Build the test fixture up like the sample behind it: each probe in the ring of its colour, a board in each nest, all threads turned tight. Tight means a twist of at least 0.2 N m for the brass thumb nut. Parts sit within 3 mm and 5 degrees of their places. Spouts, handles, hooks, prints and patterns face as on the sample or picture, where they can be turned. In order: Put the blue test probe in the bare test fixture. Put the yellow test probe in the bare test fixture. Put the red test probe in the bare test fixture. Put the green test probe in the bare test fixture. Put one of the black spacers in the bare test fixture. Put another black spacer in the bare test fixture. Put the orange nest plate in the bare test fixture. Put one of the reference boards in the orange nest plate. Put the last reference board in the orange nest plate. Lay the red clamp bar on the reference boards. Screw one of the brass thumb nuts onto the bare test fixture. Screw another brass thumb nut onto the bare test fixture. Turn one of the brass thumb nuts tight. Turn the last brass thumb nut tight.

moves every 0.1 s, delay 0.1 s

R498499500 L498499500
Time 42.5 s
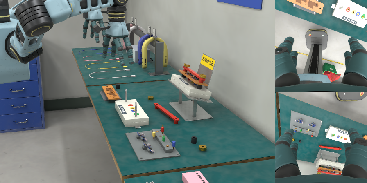C518 R483580589500600500446500584112t519434631i519566631m481566631r481434631e422538545 L453577679500600500554500416112t519566631i519434631m481434631r481566631e388535718

B503497495
B511489484
B521478468
L504502498 B530469454
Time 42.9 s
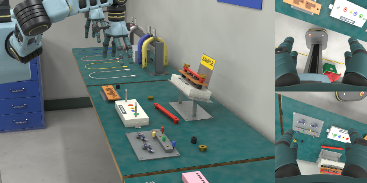C518 R485579582500600500451501587112t519434631i519566631m481566631r481434631e424538540 L459576673501600500549499413112t519566631i519434631m481434631r481566631e399535715

B536462445
B539458440
B539458440
B536462445
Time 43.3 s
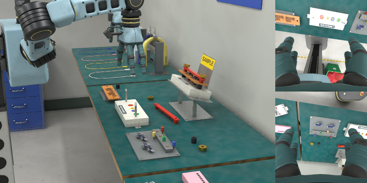C518 R498580551499600500467500594112t519434631i519566631m481566631r481434631e428538522 L489578645499600500533500406112t519566631i519434631m481434631r481566631e435535698

B530468454
B522477466
B512488481
hold
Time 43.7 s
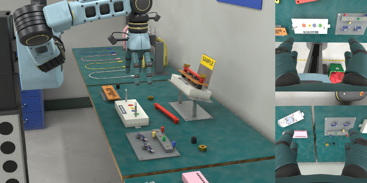C518 R502580531499600501477499597112t519434631i519566631m481566631r481434631e428538511 L503577625499600501523501403112t519566631i519434631m481434631r481566631e455535686

hold
hold
R501501499
hold
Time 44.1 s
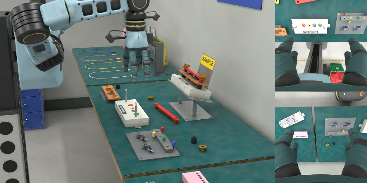C518 R500579533500600500477500597112t519434631i519566631m481566631r481434631e429538511 L501577627500600500523500403112t519566631i519434631m481434631r481566631e454535686

hold
hold
hold
hold
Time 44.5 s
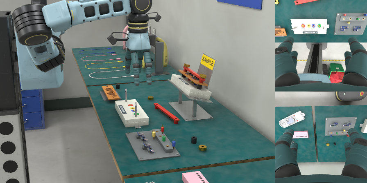C518 R501580532500600500477500597112t519434631i519566631m481566631r481434631e429538511 L502577627500600500523500403112t519566631i519434631m481434631r481566631e454535686

hold
hold
hold
R499501499501500500500
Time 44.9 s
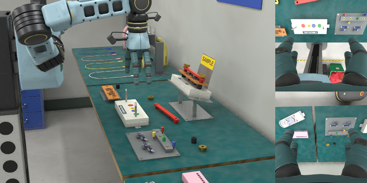C518 R501580532500600500477500597112t519434631i519566631m481566631r481434631e429538511 L502577626500600500523500403112t519566631i519434631m481434631r481566631e455535685

R500506496503499499500
R502515490506498499500e500519490
R505526486509496498500e502531485
R510538486512493499500e506543482
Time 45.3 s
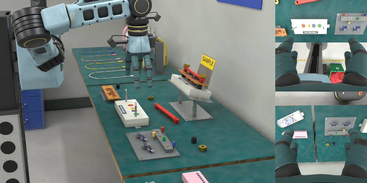C518 R502584529501600506475494597112t519434631i519566631m481566631r481434631e429543508 L502577627500600500523500403112t519566631i519434631m481434631r481566631e455535685

R515550492514489499500e513553482
R521559503515484499500e523557486
R528565519514479498500e533561491
R534565536511472497500e544556499
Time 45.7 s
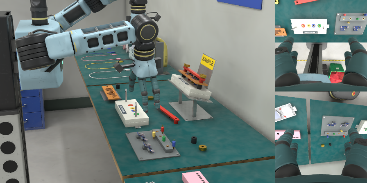C518 R508602529499597523461478590112t519434631i519566631m481566631r481434631e434560503 L502577626500600500523500403112t519566631i519434631m481434631r481566631e455535686

R539561552506467496500e555550510
R541552563501462495500e562537519 Le501501497
R540541567496460493500e564524525
R538527564490460491500e561507530
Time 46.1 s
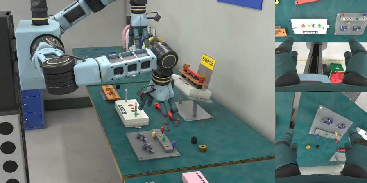C518 R521620546493596527430476567112t519434631i519566631m481566631r481434631e452574507 L502577627500600500523500403112t519566631i519434631m481434631r481566631e454535686

R535515556486462490500e556494532
R531506545484467490500e547486532 Le500500498
R526499533484472491500e536483529
R520496522486479492500e526484523
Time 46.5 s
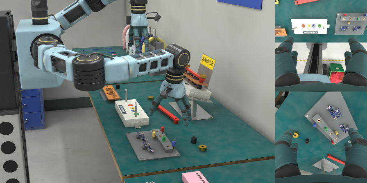C518 R532624562495599509407492537112t519434631i519566631m481566631r481434631e468572518 L502577627500600500523500403112t519566631i519434631m481434631r481566631e454535686

R514495513490486494500e518486517
R507496507
hold
R500498502499499499500
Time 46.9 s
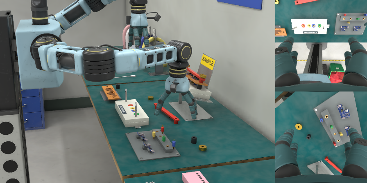C518 R536623565499600500403499526112t519434631i519566631m481566631r481434631e472568521 L502577627500600500523500403112t519566631i519434631m481434631r481566631e454535685

hold
R499499501
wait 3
R498499501
R497498501
hold
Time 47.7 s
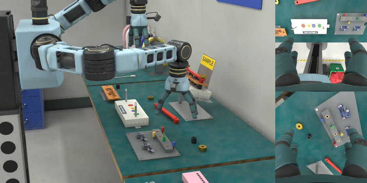C518 R536623565500600500403500526112t519434631i519566631m481566631r481434631e472568522 L502577627500600500523500403112t519566631i519434631m481434631r481566631e454535686

hold
hold
R499506501500502500500t500503500i500497500m500497500r500503500 L497504511500493500500t500497500i500504500m500504500r500496500
R499513501500504500500t500512500i500488500m500488500r500512500 L494510523500484500500t500488500i500512500m500512500r500488500
R499521501500506500500t500512500 L492518537500474500500t500488500i500512500m500512500r500488500
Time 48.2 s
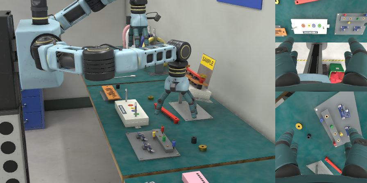C518 R535624565500600500404500527112t519436631i519564631m481564631r481436631e472568521 L502578628500600500526500404112t519564631i519436631m481436631r481564631e454534689

R499526502500508499500t500511500i500489500m500489500r500511500 L489523548500466500500t500489500i500511500m500511500r500489500
R499530502500509499500t500511499i500490499m500490499r500510499 L488527556500460500500t500489500i500511500m500511500r500489500
R499532501500510499500t500511500i500489500m500489500r500511500 L487530561500456500500t500489500i500511500m500511500r500489500
R499531500500509500500t500511500i500489500m500489500r500511500 L486531563500454500500t500489500i500511500m500511500r500489500
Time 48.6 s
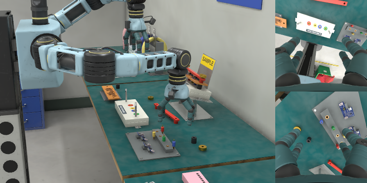C518 R536633565500600500406500535081t519452631i519550631m481550631r481450631e473571522 L499585643500600500560500420081t519548631i519451631m481451631r481550631e450534705

R499527500500508500500t500512500i500488500m500488500r500512500 L486532564500453500500t500500499i500501500m500501500r500499500
R499522501500506500500t500512500i500489500m500489500r500511500 L486532564500453501500t500491499i500514499m500514499r500486499
R499516501t500512500i500489500m500489500r500511500 L486532564500453501500t500496500i500504500m500504500r500496500e472506543
R499510501500502499500t500505500i500488500m500488500r500512500 L486532564500453501500i500504500m500504500r500496500e470507539
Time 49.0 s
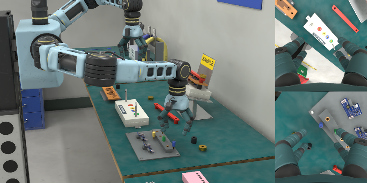C518 R536641565500600500410500543054t519467631i519537631m481537631r481463631e473574522 L495596663501600499592499460062t519539631i519461631m481461631r481539631e442535722

Rt500505500i500495500m500495500r500505500 L486532564500453500500i500499500m500499500e469508537
Ri500495500m500495500r500505500 L486532564501453500500
Rt500509498i500489497m500489497r500511497 L486532564501453501500
Rt500501499i500498499m500498499r500502499 L486532564501453501500e472525535
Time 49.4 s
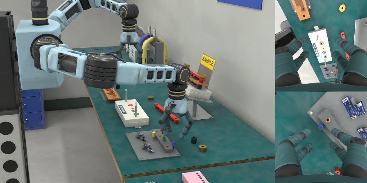C518 R536643565500600500410500544039t519473631i519529631m481529631r481471631e473574522 L491606684501600499599499512060t519538631i519462631m481462631r481538631e431538734

Rt500499500i500499500m500499500r500501500 L486532564500453500500e470535537
Ri500503501m500503501r500497501 L486532564500453500500e469542536
L487532565501453500500e469542531
L487532565501453501500e469542526
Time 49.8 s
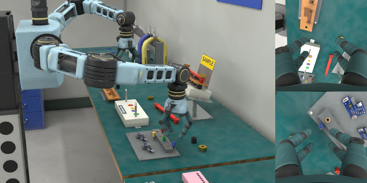C518 R536643565500600500410500544036t519474631i519526631m481526631r481474631e473574522 L487617704500600499580500559060t519538631i519462631m481462631r481538631e421550745

L487533565501453501500e469535520
L486534564501453501500e470532516
L487534564502453500500e472528512
L487537563502453500500
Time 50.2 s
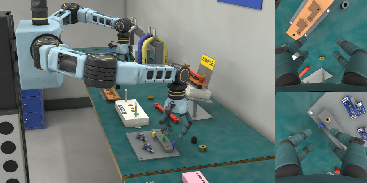C518 R536643565500600500410500544036t519474631i519526631m481526631r481474631e473574522 L483627724500600499540501592060t519538631i519462631m481462631r481538631e411561751

L488539560501453500500
L489540552501457500500
L491539542501462500500
L494535529501471500500
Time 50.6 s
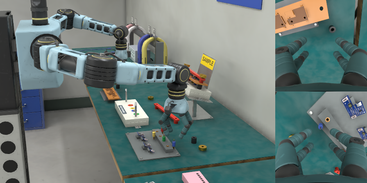C518 R536643565500600500410500544036t519474631i519526631m481526631r481474631e473574522 L480640742500600499491501600060t519538631i519462631m481462631r481538631e405567753

L496529518501479500500
L498519509501488500500
hold
hold
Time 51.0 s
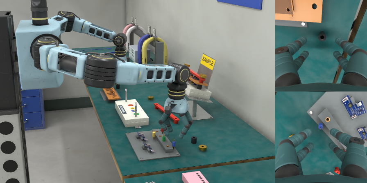C518 R536643565500600500410500544036t519474631i519526631m481526631r481474631e473574522 L479649748500600499469500595060t519538631i519462631m481462631r481538631e406569753

hold
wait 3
R499500499 L499499499
L498498499
hold
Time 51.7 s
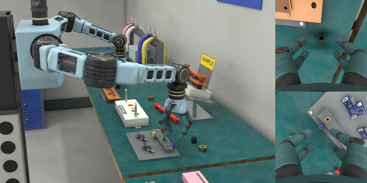C518 R536643565500600500410500544036t519474631i519526631m481526631r481474631e473574522 L478649748500600500468500595060t519538631i519462631m481462631r481538631e406569753

hold
hold
hold
R500507499t500505500i500495500m500495500r500505500
R500515499
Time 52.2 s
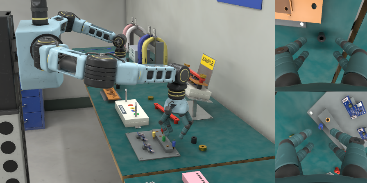C518 R536644565501600500410500544035t519475631i519526631m481526631r481474631e473575522 L478649748500600500468500595060t519538631i519462631m481462631r481538631e406569753

R499519499500501501500i500495500m500495500r500505500e505502505
R499518499t500504500i500495500m500495500r500505500
R499512499t500504500i500495500m500495500r500505500
R499508499t500504500i500495500m500495500r500505500
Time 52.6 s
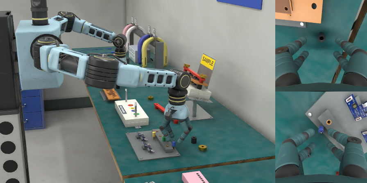C518 R536650565500600500410500545022t519481631i519519631m481519631r481481631e474575523 L478649748500600500468500595060t519538631i519462631m481462631r481538631e406569753

Rt500504500i500495500m500495500r500505500
Rt500504500i500495500m500495500r500505500
R499500500t500504500i500495500m500495500r500505500
Rt500504500i500495500m500495500r500505500
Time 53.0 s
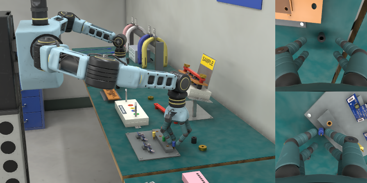C518 R536651565500600500411500545012t519485631i519514631m481514631r481486631e474576524 L478649748500600500468500595060t519538631i519462631m481462631r481538631e406569753

Rt500504500i500495500m500495500r500505500
Rt500499500i500500499m500495500r500505500
Rt500499500i500500499m500495500r500505500
Rm500495500r500505500
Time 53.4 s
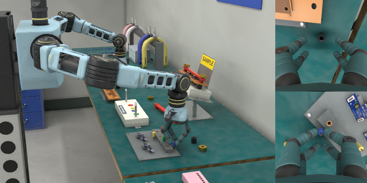C518 R536651565500600500411500545011t519486631i519513631m481508631r481492631e474576524 L478649748500600500468500595060t519538631i519462631m481462631r481538631e406569753

Rt500505498i500492497m500494497r500506497
Rt500515494i500478490m500481489r500519489
Rt500523489i500468481m500470479r500530479
Rt500524486i500466477m500468476r500532476
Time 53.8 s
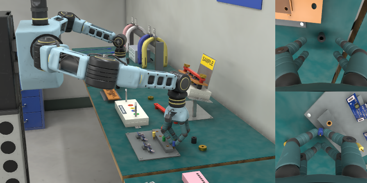C518 R536651565500600500411500545006t519488630i519510630m481505630r481495630e474576524 L478649748500600500468500595060t519538631i519462631m481462631r481538631e406569753

Rt500523487
R499498500m500469477r500531477
R499488500t500522488
R498477501
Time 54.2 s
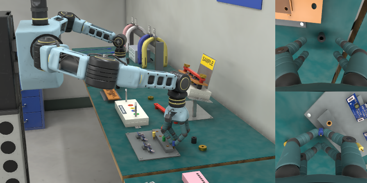C518 R536650565500600500411500545005t519489630i519510630m481505630r481495630e474575523 L478649748500600500468500595060t519538631i519462631m481462631r481538631e406569753

R494466509
R489460521
R483461535
R478466547
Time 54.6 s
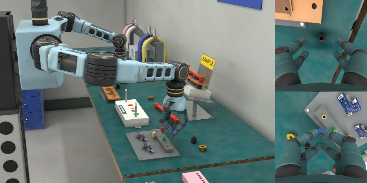C518 R533639570500600500411500545005t519489630i519510630m481505630r481495630e474572523 L478649748500600500468500595060t519538631i519462631m481462631r481538631e406569753

R474473555
R472479560
R470483562
R470485563e520491528
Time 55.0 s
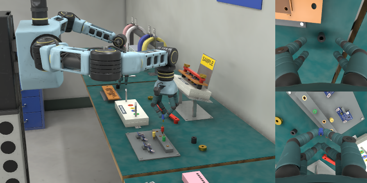C518 R525631589500600500411500545005t519489630i519510630m481505630r481495630e478570528 L478649748500600500468500595060t519538631i519462631m481462631r481538631e406569753

R470487563
R470488563
R470488563
R470489563
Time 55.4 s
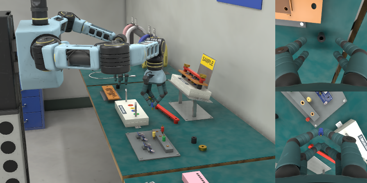C518 R516627609500600499411500545005t519489630i519510630m481505630r481495630e485567539 L478649748500600500468500595060t519538631i519462631m481462631r481538631e406569753

R469492563
R469497562
R470507560
R473517556
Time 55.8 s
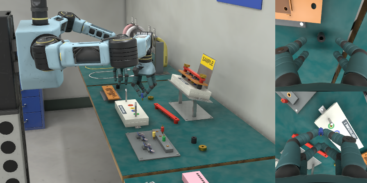C518 R506626629500600499411500545005t519489630i519510630m481505630r481495630e491567555 L478649749500600500468500595060t519538631i519462631m481462631r481538631e406569753

R478528545
R484536532
R490535519e502513520
R494530509
